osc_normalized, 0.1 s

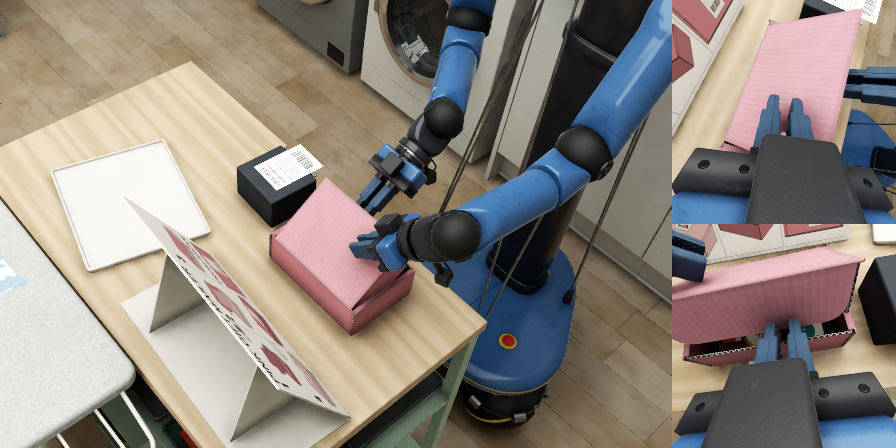R 536 -29 962, 83 0 -56, 1 -100 0, 13. L 621 55 1004, 12 -70 -70, -98 -18 0, 13. Base. Camera 1276 626 2072, -46 -45 -76, -75 66 7

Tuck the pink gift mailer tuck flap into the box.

[-0.004, -0.002, -0.032, 0.000, 0.000, 0.000, 0.72, -0.012, 0.001, -0.026, 0.000, 0.000, 0.000, 0.72, 0.000, 0.000, 0.000]
